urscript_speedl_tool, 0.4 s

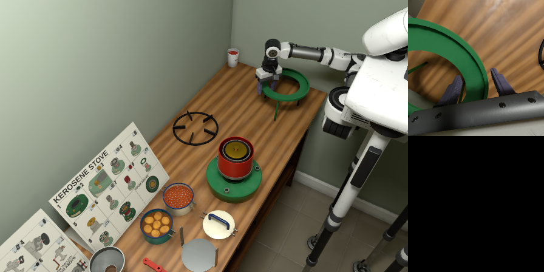R 285 1087 1286, 0 100 0, -91 0 -41, 61. Base. Camera 2042, 0 74 67, 100 1 0

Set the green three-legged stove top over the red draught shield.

speedl(in_tool([0.000, 0.000, -0.011, 0.00, 0.00, 0.00]), a=5)
rq_move(175)
set_base([0.000, 0.000, 0.000])
